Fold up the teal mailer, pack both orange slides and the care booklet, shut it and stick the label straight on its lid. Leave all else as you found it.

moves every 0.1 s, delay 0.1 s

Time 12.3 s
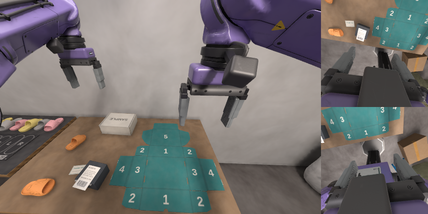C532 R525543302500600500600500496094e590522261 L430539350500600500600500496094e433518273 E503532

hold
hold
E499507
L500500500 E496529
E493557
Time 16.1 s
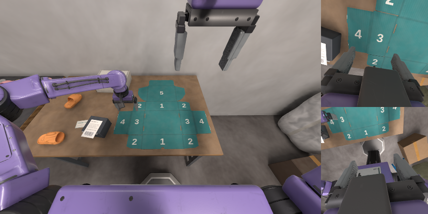C553 R522536307500600500600500500094e589515269 L451632346500600499600500501094e393552291 E500553

hold
hold
hold
R509523502 L509506500
R518546504e532524511 L519511500
R527563506e541535514 L527515500
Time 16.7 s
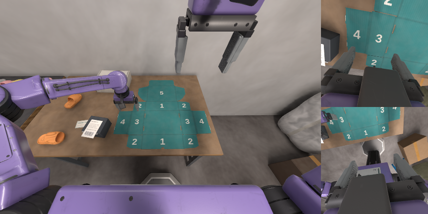C553 R523540307500600500600500500094e591515269 L453633346500600500600500501094e394553291 E500553

R529565507500500500491e540538512 L530514501
R528565506e537538508 L528515500
R525565504500500500484e534538505 L526515499
R524564504e532539503 L525515499
R525564505500499500491e529540501 L527515500
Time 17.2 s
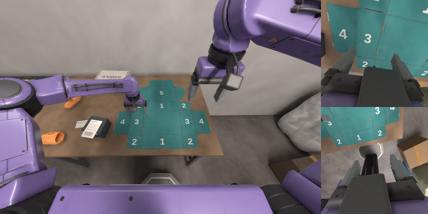C553 R535570310500600500600500500077e608532274 L465640346500600500600500501094e402554298 E500553

R527564506e526540498 L528514500
R527565506500500500491e524540495 L528515500
R526565505e522539492 L526514500501501500500
R525564504500500500492e520538490 L526514500
R525564505e518536488 L526514500
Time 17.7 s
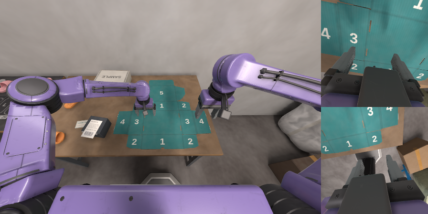C553 R548603313500600500600500501051e622554272 L479647346500600500600500500094e414558304 E500553

R526564505500500500491e515533487 L527515500
R526564505e513530486 L525517500
R525564504500500500491e510528487 L523519500
R521566502e508527490 L516523500
R515567500501500500491 L509527500
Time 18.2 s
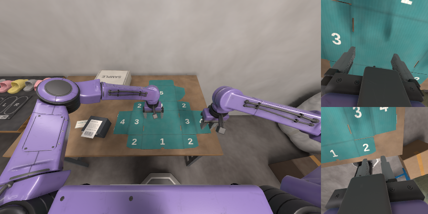C553 R559633315500600499600500501033e627568266 L490655346500600500600500500094e424563308 E500553

R509568497 L504529500e509518504
R504565494501500500489 L501530499e507519503
R501544495 L500524500e502516501
R500520498501500500487 L499518500
R499504500 L500513500
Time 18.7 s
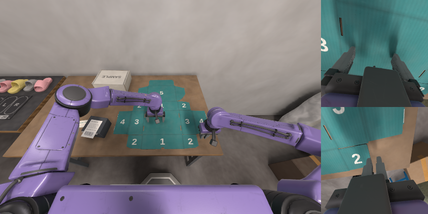C553 R562656313500600500600500501000e627575267 L491666346500600500600500500094e427570309 E500553

L500512499
L500508500
hold
hold
hold
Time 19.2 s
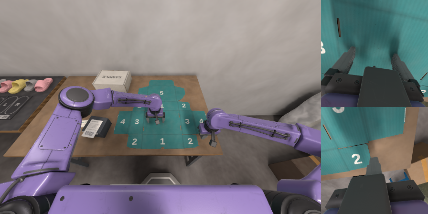C552 R562657313500600501600500501000e627575268 L491668347500600500600500500094e428572310 E500553

hold
R500500502
R500500503
hold
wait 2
R500519501499500499500 L500509499
